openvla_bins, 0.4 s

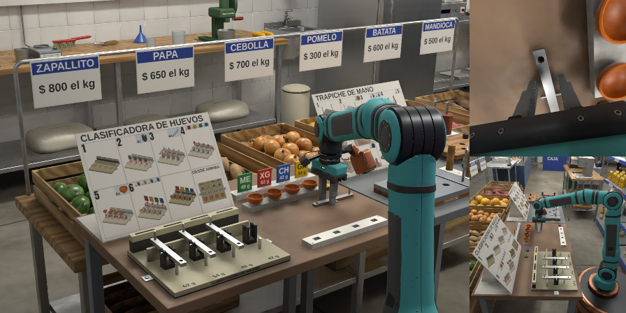R 282 129 1962, 0 95 33, -55 -27 79, 34. Camera 767, 0 -95 -32

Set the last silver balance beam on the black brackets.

128 128 128 128 128 128 0
